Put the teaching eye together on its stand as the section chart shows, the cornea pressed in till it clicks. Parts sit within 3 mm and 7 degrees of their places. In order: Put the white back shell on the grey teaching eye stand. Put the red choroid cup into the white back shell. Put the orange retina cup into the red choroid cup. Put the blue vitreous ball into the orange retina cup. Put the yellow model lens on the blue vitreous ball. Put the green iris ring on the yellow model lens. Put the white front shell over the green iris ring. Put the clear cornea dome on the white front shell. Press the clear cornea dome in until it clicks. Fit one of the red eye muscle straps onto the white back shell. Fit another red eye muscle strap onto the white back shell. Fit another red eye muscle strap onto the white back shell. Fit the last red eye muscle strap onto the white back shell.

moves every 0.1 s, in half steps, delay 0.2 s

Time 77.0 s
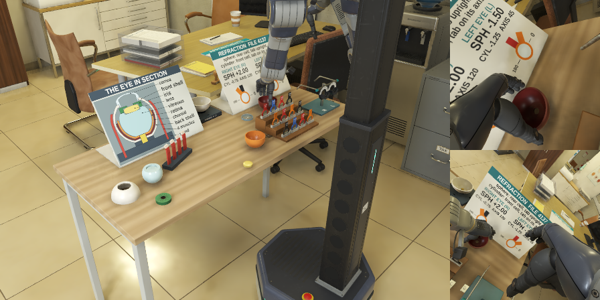C531 R582634711500600500424500565096t515488623i521606624m504606625r487607622l472604602e633642657 L545709706500600500507500400096t516510624i521395624m504396625r487394622l472397603e539632606

Lt500496501i500505501r500505500
Lt500494500r500505500l501503502
Lt500496500i500505500m500504500r500505500l501503501
Lt500496500i500504500m500505500r500505500l501504502
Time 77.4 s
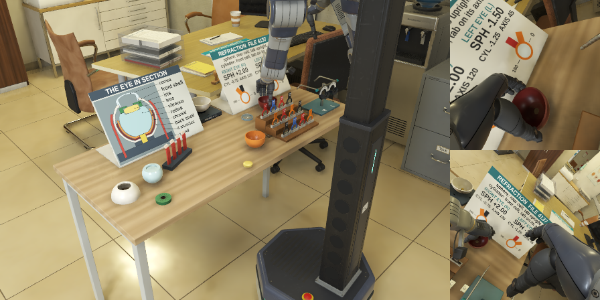C531 R582634711500600500424500565096t515488623i521606624m504606625r487607622l472604602e633642657 L545709706500600500507500400091t515506625i521400626m504399625r488399622l472399604e539632606

Lt500501500i500499500r500505500l500505502
Lt500498500i499500500m500499500r500504500l499501501
Lt500491501i500503500m500501500
Lt500485502i500507501m500502500
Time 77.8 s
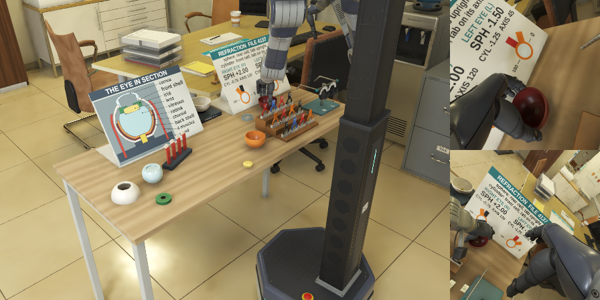C531 R582634711500600500424500565096t515488623i521606624m504606625r487607622l472604602e633642657 L545709706500600500507500400088t515505624i521401626m504402625r488406622l472406607e539632606

Lt500484501i500508501m500505500
Lt500486501i500509501
Lm500506500r500501500l500499500
hold
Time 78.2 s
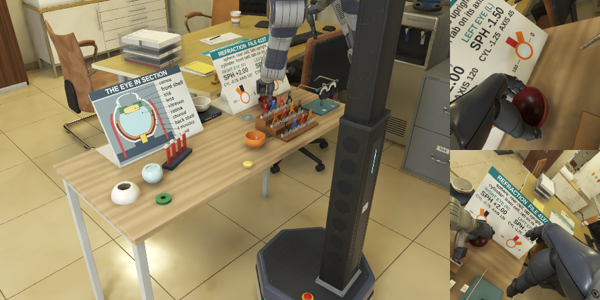C531 R582634711500600500424500565096t515488623i521606624m504606625r487607622l472604602e633642657 L545709706500600500507500400084t515501625i521402625m504401625r488406621l472407608e539632606

hold
L496480495
L488462491500498500500
L471454481500494500500
L453454473500490500500
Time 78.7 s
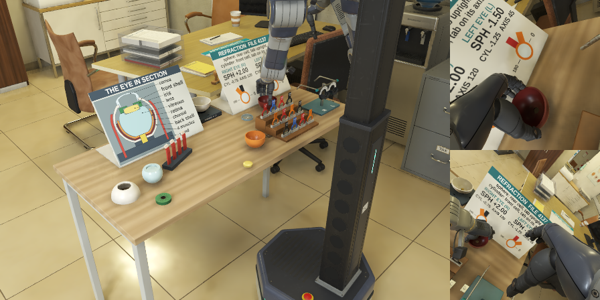C531 R582634711500600500424500565096t515488623i521606624m504606625r487607622l472604602e633642657 L545707706500600500507500400084t515501625i521402625m504402625r488407621l472406607e539632605

L434456464500486500500
L421460456500482500500e494522458
L414466451500482500500
L413468452498482501500
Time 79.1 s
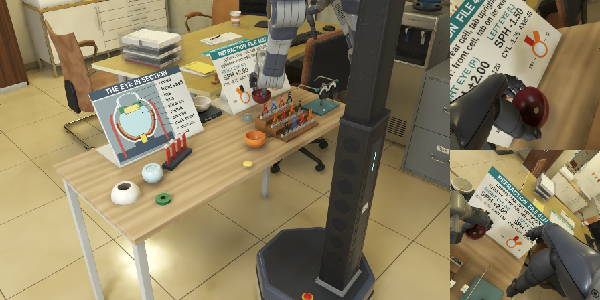C531 R582634711500600500424500565096t515488623i521606624m504606625r487607622l472604602e633642657 L535697701500600500514500401084t515501625i521403625m504402625r488407621l472406607e536637597

L411470456498482501500
L409472460500482500500
L406476467500482500500
L402478475498482501500
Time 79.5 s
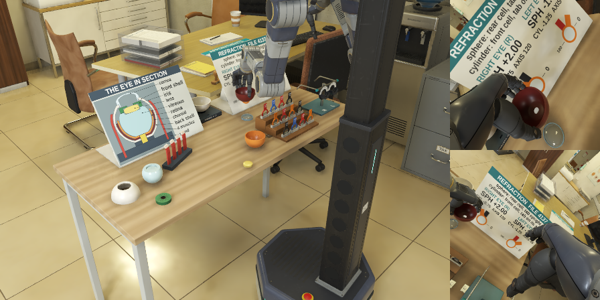C531 R582634711500600500424500565096t515488623i521606624m504606625r487607622l472604602e633642657 L513690690500600500530500404084t515501625i521403625m504402625r488407621l472406607e534641587

L400480489498482501500
L400486499500482500500
L399492512501482502500
L403498519501482502500
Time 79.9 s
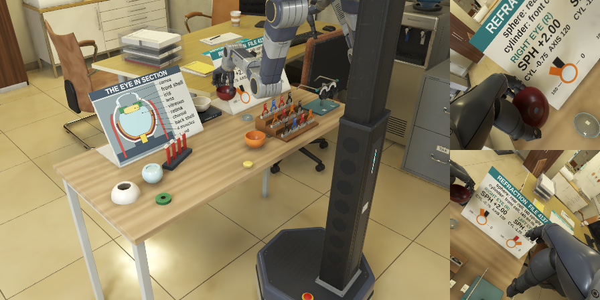C531 R582634711500600500424500565096t515488623i521606624m504606625r487607622l472604602e633642657 L491685686500600500542500409084t515501625i521403625m504402625r488407621l472406607e529639591

L413508520500484500500
L427520516501486502500
L454534512501490502500
L478540504
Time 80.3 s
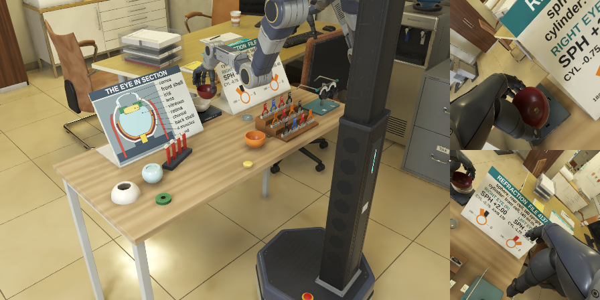C531 R582634711500600500424500565096t515488623i521606624m504606625r487607622l472604602e633642657 L471687691501600500554499416084t515501625i521403625m504402625r488407621l472406607e520632600

L494526499
Li499509501m501505500
hold
hold
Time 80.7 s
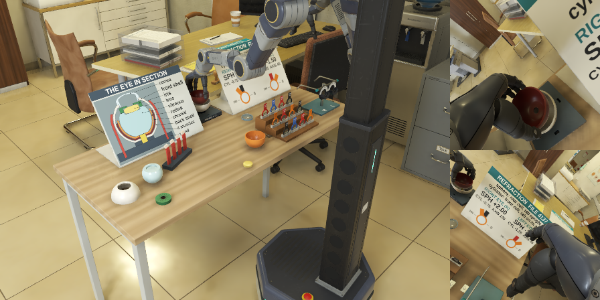C531 R582634711500600500424500565096t515488623i521606624m504606625r487607622l472604602e633642657 L466693692500600500556500417084t515501625i521403625m504402625r488407621l472406607e518629603

L502506499500500503500
L502514499
L503514498500500503500
L503514498
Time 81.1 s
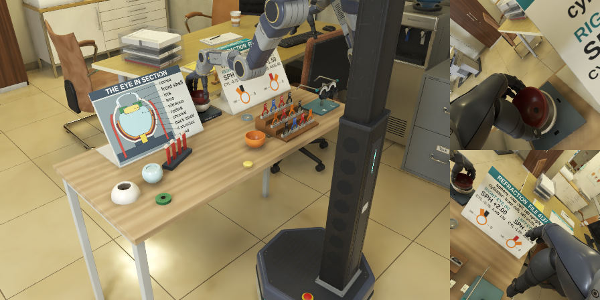C531 R582634711500600500424500565096t515488623i521606624m504606625r487607622l472604602e633642657 L466694692499600500556500417084t515501625i521403625m505402625r488407621l472406607e518629603

L503514498
L500510497
L500508497501500502500
L500508497
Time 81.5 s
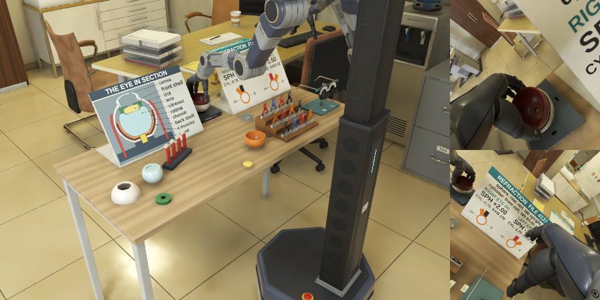C531 R582634711500600500424500565096t515488623i521606624m504606625r487607622l472604602e633642657 L466698692498600499556500417084t515501625i521403625m505402625r488407621l472406607e518629603

L500506497
hold
hold
hold
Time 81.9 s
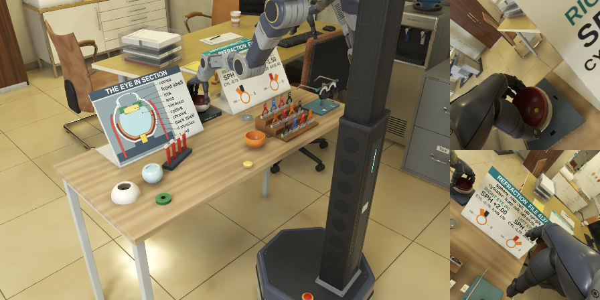C531 R582634711500600500424500565096t515488623i521606624m504606625r487607622l472604602e633642657 L466700692497600500556501417084t515501625i521403625m505402625r488407621l472406607e518628604

Lt500493501i499504501m500503500
Lt500501500i500501500m500501500
Lt500501500i500499500m500498500r500498500l500499499
Lt500502500i500497500m500497500r500496500l500497499
Lt500503500i500496500m500496500r500495500l500496498
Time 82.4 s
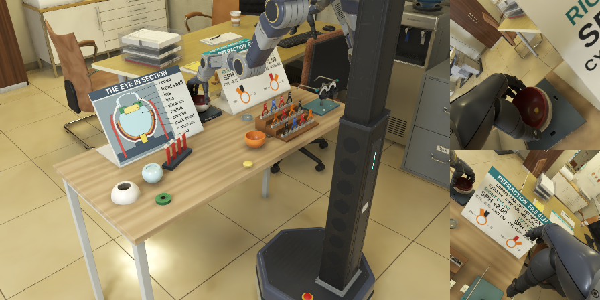C531 R582634711500600500424500565096t515488623i521606624m504606625r487607622l472604602e633642657 L466700692497600500556501417087t515504624i521402625m504401625r488407622l472406607e518628604

Lt500505500i500495500m500495500r500491500l500493497
Lt500504499i500497500m500497500
Lt500503499l500496498
hold
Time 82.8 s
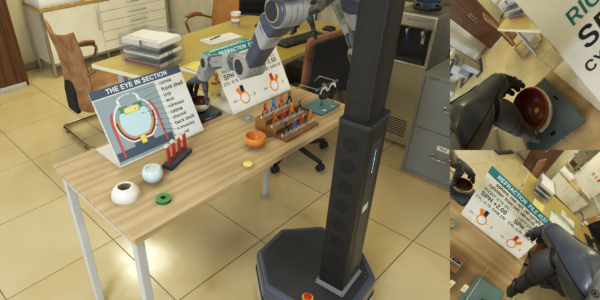C531 R582634711500600500424500565096t515488623i521606624m504606625r487607622l472604602e633642657 L466700692497600500556501417096t515509624i521396625m504396625r487397622l472399604e518628604

Lt500501500
hold
hold
hold
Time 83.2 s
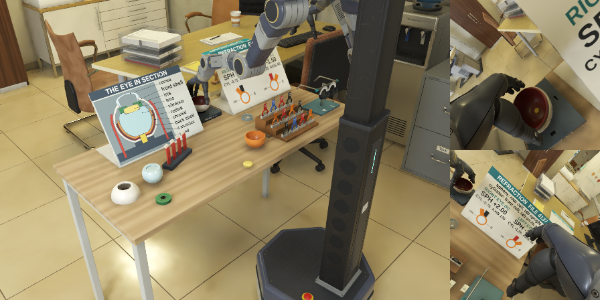C531 R582634711500600500424500565096t515488623i521606624m504606625r487607622l472604602e633642657 L466700692497600500556501417096t515510624i521396625m504396625r487396622l472397603e518628604

hold
L502488496
L502470496
L509460486500506500500
L525462467500516500500
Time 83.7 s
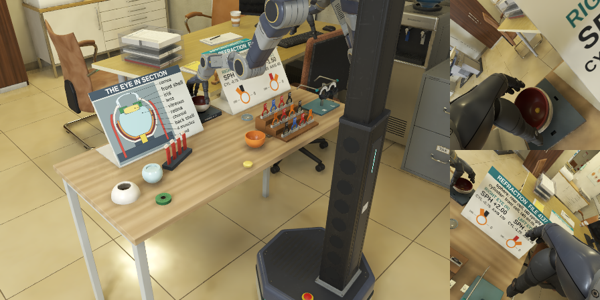C531 R582634711500600500424500565096t515488623i521606624m504606625r487607622l472604602e633642657 L466697692497600500556501417096t515510624i521396625m504396625r487396622l472397603e518629603

L541472448499526498500
L550484436499532498500
L552494432500534500500
L553502431499534498500
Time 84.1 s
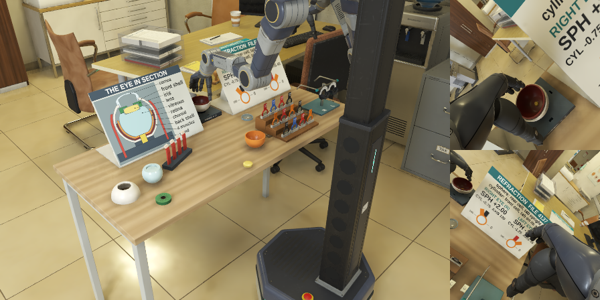C531 R582634711500600500424500565096t515488623i521606624m504606625r487607622l472604602e633642657 L473691684498600500544501410096t515510624i521396625m504396625r487396622l472397603e522636595

L553506431499536498500
L553506431499536498500
L553506431499534498500
L555508433499536498500
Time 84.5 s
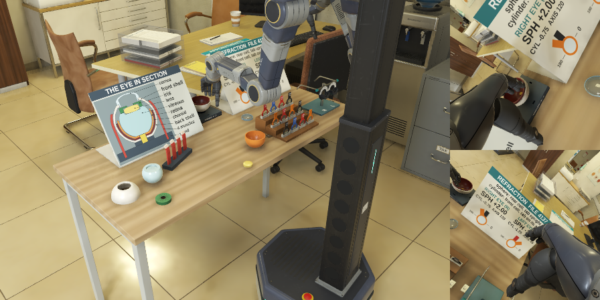C531 R582634711500600500424500565096t515488623i521606624m504606625r487607622l472604602e633642657 L485691670497600500519501402096t515510624i521396625m504396625r488396622l472397603e529643580

L555508433499536498500
L553508434499534498500
L552508432499534498500
L552506432499534498500
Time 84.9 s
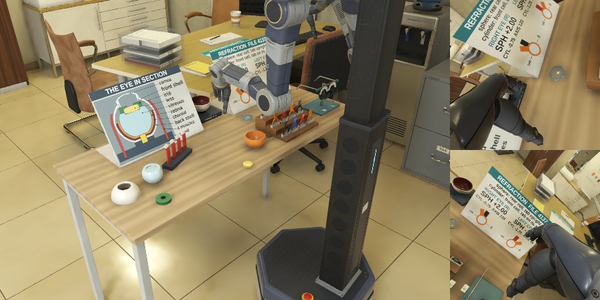C531 R582634711500600500424500565096t515488623i521606624m504606625r487607622l472604602e633642657 L497692655498600500492500400096t515510624i521396625m504396625r488396622l472397603e536646568

L555506433499534498500
L555506433499536498500
L552508432499536498500
L552510432499534498500
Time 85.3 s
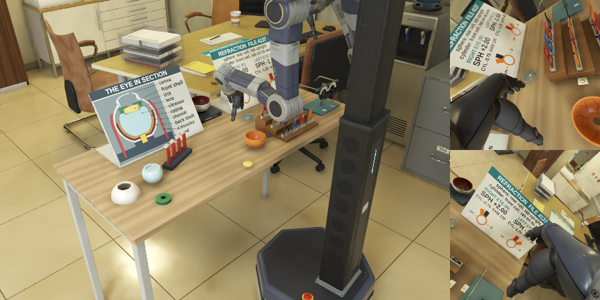C531 R582634711500600500424500565096t515488623i521606624m504606625r487607622l472604602e633642657 L508694641498600501467500406096t515510624i521396625m504396625r488396622l472397603e544647559

L551512435498534497500
L548516437498532497500
L541524448499526498500
L528534464500516500500
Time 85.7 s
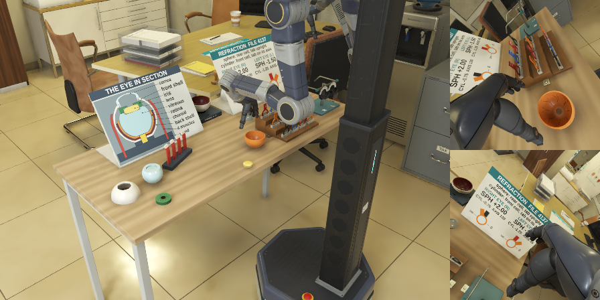C531 R582634711500600500424500565096t515488623i521606624m504606625r487607622l472604602e633641657 L521697625500600500441500420096t515510624i521396625m504396625r488396622l472397603e554645549

L514530482500508500500
L505514494
L500502497
hold
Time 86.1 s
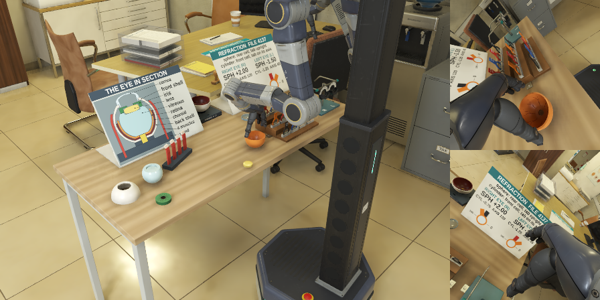C531 R582634711500600500424500565096t515488623i521606624m504606625r487607622l472604602e633641657 L525702620500600500434500425096t515510624i521396625m504396625r488396622l472397603e556644547

hold
L502512499t500498500i500501500m500501500r500503500l500502501
L502526499t500493502i500503501m500502500
L500526500t500497501i500499500m500501500r500502500
L499520498t500493501i500501500m500502500
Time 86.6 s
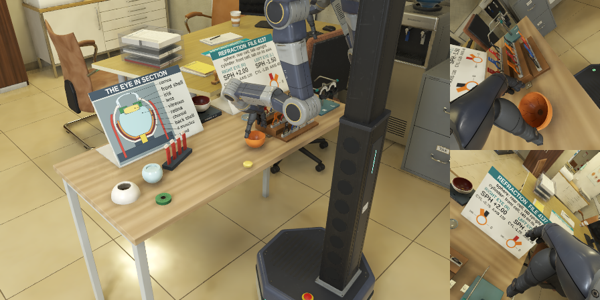C531 R582634711500600500424500565096t515488623i521606624m504606625r487607622l472604602e633641657 L525704620500600500434500425096t515508624i521399626m504396625r488398622l472399604e556644547

L500512497t500502499i500500499l500498499
Lt500499500i500499500l500499500
Lt500504499
Ll500501501
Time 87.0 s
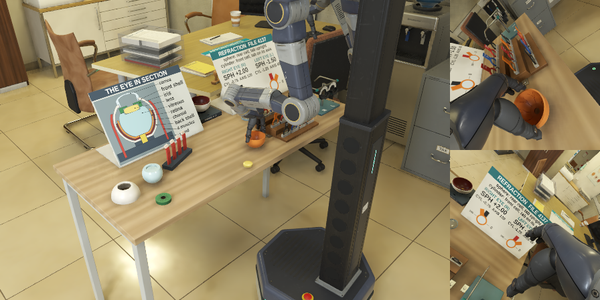C531 R582634711500600500424500565096t515488623i521606624m504606625r487607622l472604602e633641657 L525708620500600500434500425087t515503625i521403627m504398625r488399622l472399604e555644548

Lt500497500i500499499m500505500r500504500l500503502
Lt500495500i500501499r500505500l500504502
Li500500499m500505500r500505500
Lt500496499m500505500r500505500l500504502
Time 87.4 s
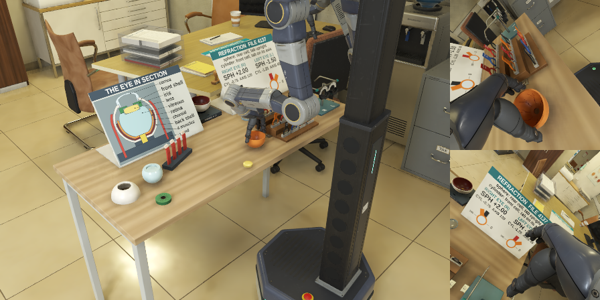C531 R582634711500600500424500565096t515488623i521606624m504606625r487607622l472604602e633641657 L525708620500600500434500425087t515504625i521402627m504402625r488401622l472401605e555644547

Lt500496500m500505500r500505500l500504502
Lt499500500i500493498m500505500r500505500l500504502
Lt500496500m500501500r500499500l500499500
Lt500489501i500497499m500501500r500498500
